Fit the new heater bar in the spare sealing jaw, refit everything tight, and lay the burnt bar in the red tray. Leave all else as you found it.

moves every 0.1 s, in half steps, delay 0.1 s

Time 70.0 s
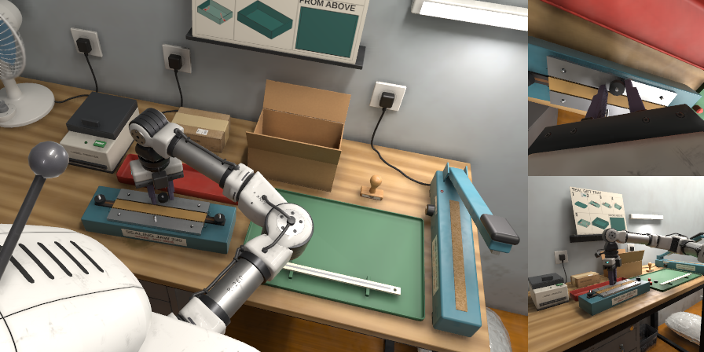C548 R445720429500600500596500526031e518677376

R500500500499620498500
R500500500499620498500e500476496
R500500500501620497500
R500500500501620497500e498476496
R500500500500620500500
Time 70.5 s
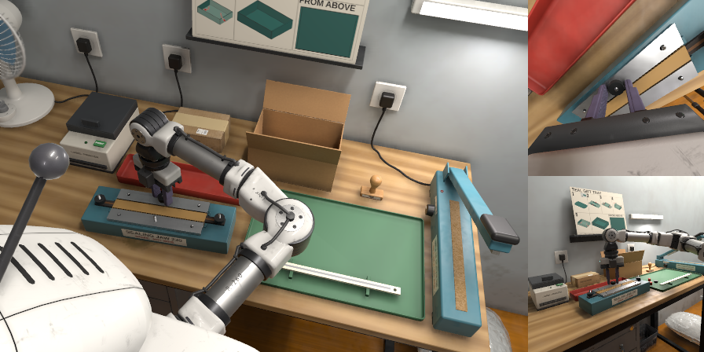C548 R445720429500600500572500430031e518673376

R500498500500620500500e501476493
R502500499500620500500
R500500500499620498500e496472496
R500500500499620498500
R500498500499620498500e495468494
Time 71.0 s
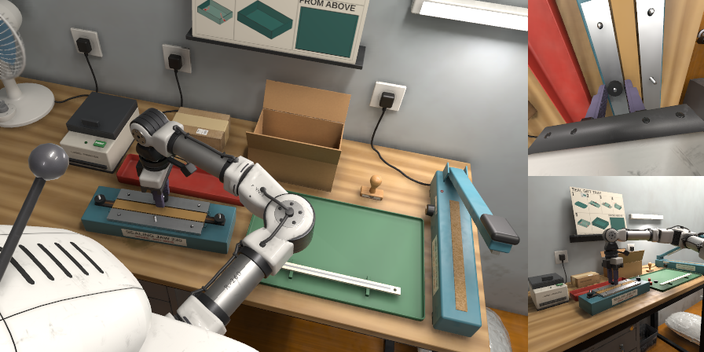C548 R446720429500600500476500403031e518667374

R500500500500620500500
R500500500500620500500e496468491
R500500500500620500500
R500500500499620498500e496484497
R500500500499620498500e500500500
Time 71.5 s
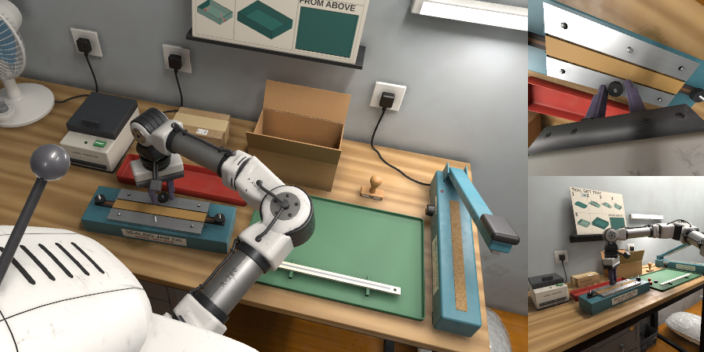C548 R446720429500600500404500472031e517660372

R500500500499620498500
R500500500502620499500e501496497
R500498500502620499500e502500499
R500500500500620500500
R500502500500620500500e501506502
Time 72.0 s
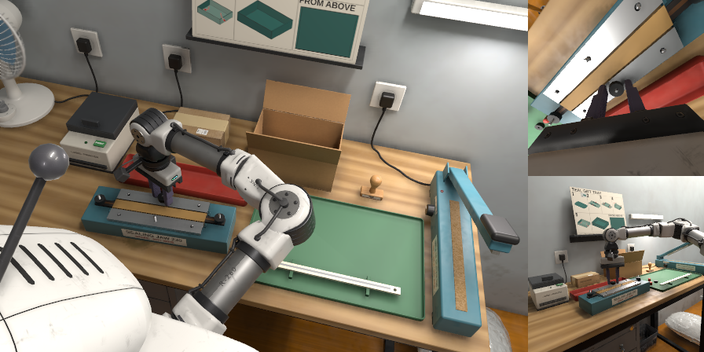C548 R445720429500600500427500568031e517659372

R500500500499620498500
R500500500499618498500
R500500500500612500500
R500500500500574500500
hold
